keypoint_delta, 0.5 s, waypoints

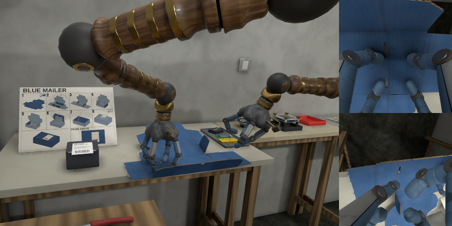R 295 352 945, -42 90 7, -84 -42 35, 15, tips 0 0 179, 34 0 132, 0 34 132, -34 0 133. L -19 434 920, -3 100 -1, -40 -3 -91, 71, tips 0 45 179, 45 0 179, 0 -45 179, -44 0 179. Base. Camera 457, 1 24 97, 100 -5 0

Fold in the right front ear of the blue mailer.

R509555477516506486508507493i500500500m500500500r500500500 L501505501496499493499501501t500500500i506499501m498496502r500500500 B500500500
